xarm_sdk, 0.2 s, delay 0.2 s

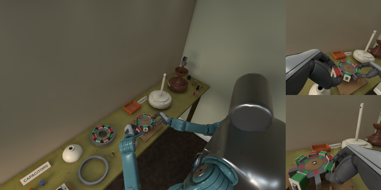R 532 -89 822, 56 40 -73, 70 -70 15, 25, tips 13 24 124, 19 65 125, 4 64 125. L 505 106 923, -9 -76 -64, -99 13 0, 25, tips 15 -26 124, 21 -65 126, 4 -66 125. Base. Camera 123 574 1733, 47 -59 -65, -73 -68 8
right.set_servo_cartesian([532.2, -89.4, 821.7, 168.4, -42.2, 52.6])
right.set_gripper_position(224)
right.move_thumb(13.0, 24.0, 124.3)
right.move_index(19.5, 64.5, 125.4)
right.move_middle(4.0, 64.1, 124.8)
left.set_servo_cartesian([505.0, 105.9, 922.7, -179.8, -50.0, -97.4])
left.set_gripper_position(224)
left.move_thumb(15.2, -25.6, 124.1)
left.move_index(21.0, -65.4, 125.6)
left.move_middle(4.0, -66.3, 125.4)
base.move(0.0, 0.0, 0.0)

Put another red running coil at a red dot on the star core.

right.set_servo_cartesian([538.1, -84.6, 820.2, 168.1, -42.5, 53.1])
right.set_gripper_position(93)
right.move_thumb(17.9, 49.0, 116.4)
right.move_index(19.8, 48.7, 120.4)
right.move_middle(3.9, 57.5, 122.0)
left.set_servo_cartesian([539.5, 83.8, 882.2, -181.6, -50.4, -92.3])
left.set_gripper_position(91)
left.move_thumb(17.6, -49.1, 116.4)
left.move_index(20.2, -49.9, 120.5)
left.move_middle(4.4, -58.9, 122.4)
base.move(0.1, 0.1, 0.0)
